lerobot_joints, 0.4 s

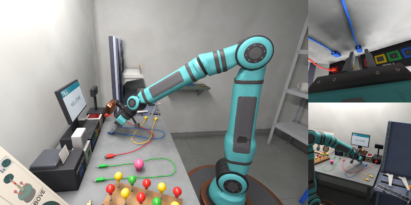R joints 45 -2 126 20 18 -27, 542 -441 792, 52 -37 -77, 57 82 0, 30. Camera 703 370 1249, -43 -83 -34, -89 45 3
{"j1.pos": 44.6, "j2.pos": -1.5, "j3.pos": 125.6, "j4.pos": 20.5, "j5.pos": 17.6, "j6.pos": -27.0, "grip.pos": 27}

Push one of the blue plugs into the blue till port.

{"j1.pos": 44.4, "j2.pos": -0.3, "j3.pos": 125.8, "j4.pos": 22.0, "j5.pos": 16.2, "j6.pos": -28.5, "grip.pos": 27}
